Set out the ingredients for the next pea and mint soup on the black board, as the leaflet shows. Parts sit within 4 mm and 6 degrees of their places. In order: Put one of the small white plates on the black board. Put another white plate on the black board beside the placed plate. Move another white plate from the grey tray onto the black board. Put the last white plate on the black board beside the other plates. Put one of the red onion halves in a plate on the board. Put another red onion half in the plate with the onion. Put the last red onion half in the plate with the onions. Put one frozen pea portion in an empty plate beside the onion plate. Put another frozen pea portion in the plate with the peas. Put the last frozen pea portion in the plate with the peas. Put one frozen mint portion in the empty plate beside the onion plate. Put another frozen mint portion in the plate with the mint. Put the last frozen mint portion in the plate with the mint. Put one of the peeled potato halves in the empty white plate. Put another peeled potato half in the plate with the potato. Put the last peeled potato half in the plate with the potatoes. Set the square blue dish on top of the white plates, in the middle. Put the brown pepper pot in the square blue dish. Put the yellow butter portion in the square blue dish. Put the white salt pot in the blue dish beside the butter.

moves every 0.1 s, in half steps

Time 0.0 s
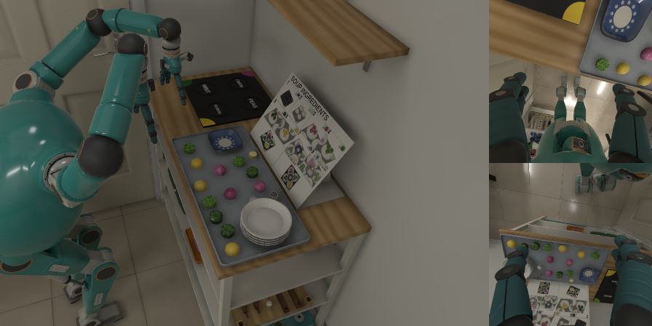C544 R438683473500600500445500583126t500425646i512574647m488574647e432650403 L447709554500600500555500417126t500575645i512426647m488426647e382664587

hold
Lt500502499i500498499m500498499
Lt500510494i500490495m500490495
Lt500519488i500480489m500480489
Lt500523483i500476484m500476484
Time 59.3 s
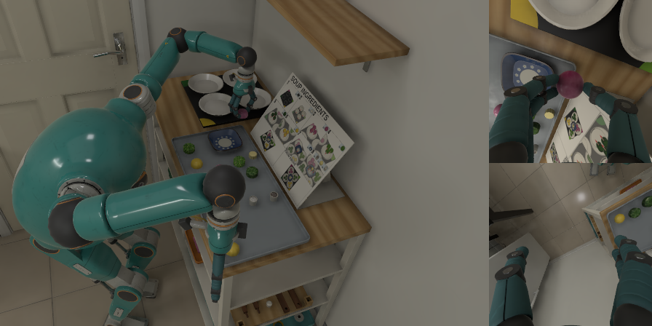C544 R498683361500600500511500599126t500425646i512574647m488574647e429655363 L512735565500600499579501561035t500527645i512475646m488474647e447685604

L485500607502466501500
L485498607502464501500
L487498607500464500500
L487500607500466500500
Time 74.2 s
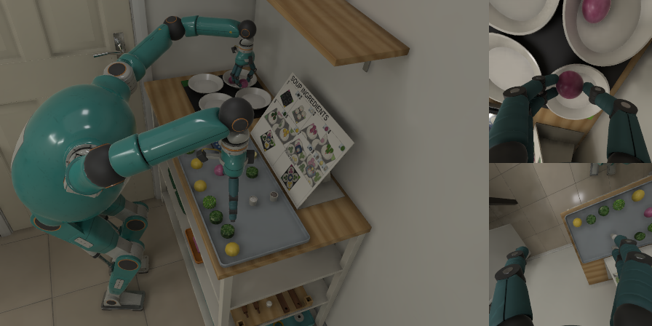C544 R502683411500600500494500600126t500425646i512574647m488574647e434655401 L513735619500600499580500560035t500526645i512475646m488474647e440687631

L504508601
L506514589
L504526565
L502534537
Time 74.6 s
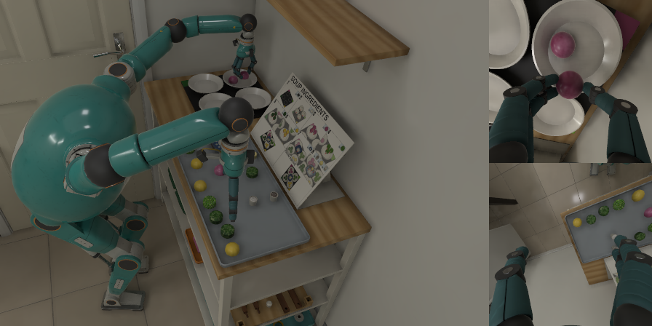C544 R502683411500600500494500600126t500425646i512574647m488574647e434655401 L515739641500600499579500561035t500526645i512475646m488474647e441689632

L501530515
hold
L500502500501498498500
hold
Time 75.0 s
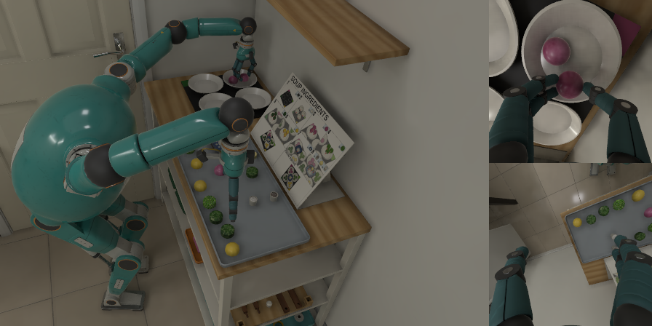C544 R502683411500600500494500600126t500425646i512574647m488574647e434655401 L515743643500600500579500561035t500526645i512475646m488474647e441691632

hold
L500518500e500496500
L500534500e501504503
L497536501
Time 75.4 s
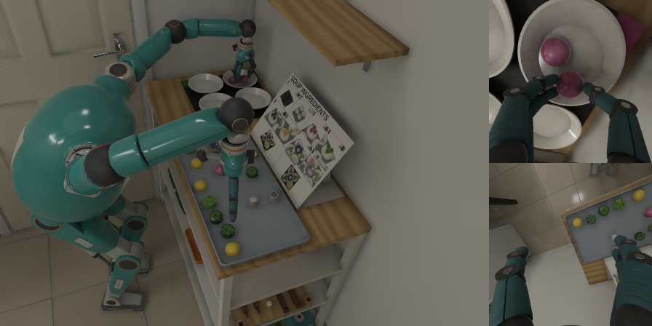C544 R502683411500600500494500600126t500425646i512574647m488574647e434654401 L515745643501600500579499562035t500526645i512475646m488474647e440691632

L497528501
L500514500
hold
L500500500
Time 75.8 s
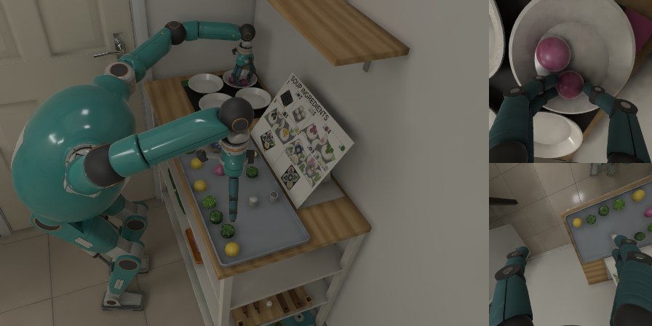C544 R502683411500600500494500600126t500425646i512574647m488574647e434654401 L515750643501600500579499562035t500526645i512475646m488474647e440692633

hold
Lt500495499i500503500m500504499
Lt500498500i500501500m500502500
Lt500501500i500499500m500499500
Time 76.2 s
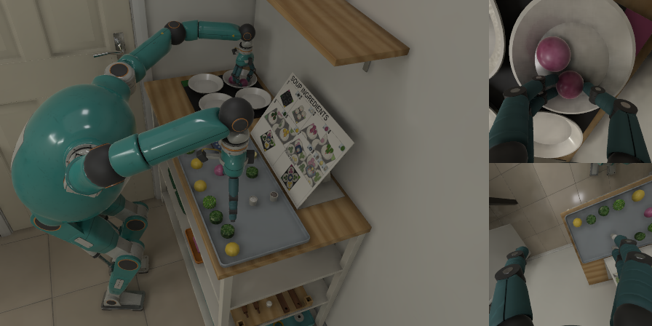C544 R502683411500600500494500600126t500425646i512574647m488574647e434654401 L514750643501600500579499562035t500527645i512474647m488474647e440692633

Lt500502500i500498500m500498500
Lt500503500i500496500m500496500
Lt500504500i500496500m500496500
Lm500496500
Li500498500
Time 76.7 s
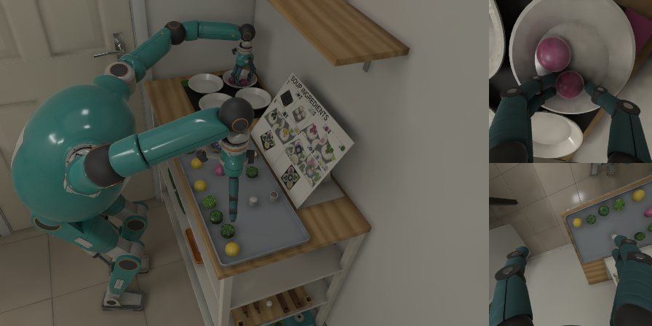C544 R502683411500600500494500600126t500425646i512574647m488574647e434654401 L514750643501600500579499562043t500531645i512470647m488470647e440692633

L500496500
L501472498500502500500t500501500i500499500
L500446494500506500500
L495434465499514502500
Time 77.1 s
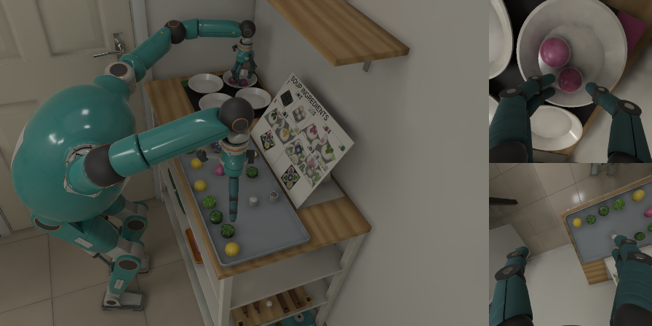C544 R502683411500600500494500600126t500425646i512574647m488574647e434654401 L514744642501600500580499560046t500532645i512469647m488469647e440690632

L491438432499520502500
L488460405500524500500
L485484394500524500500
L487496388500524500500
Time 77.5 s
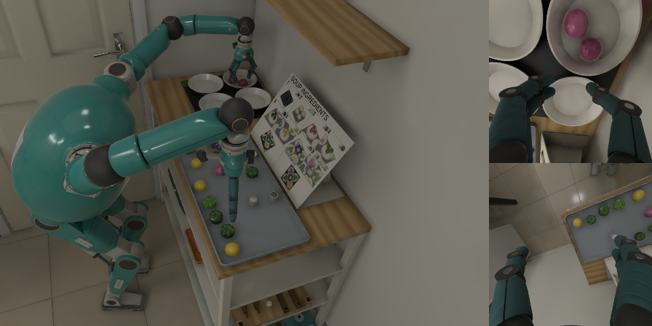C544 R502683411500600500494500600126t500425646i512574647m488574647e434654401 L512735624501600500589499546047t500532645i512469647m488469647e438687633

L487498388499524502500e507488492
L485500387497524501500e512488489
L485500387498524499500e517492487
L486500385498524499500e527496482
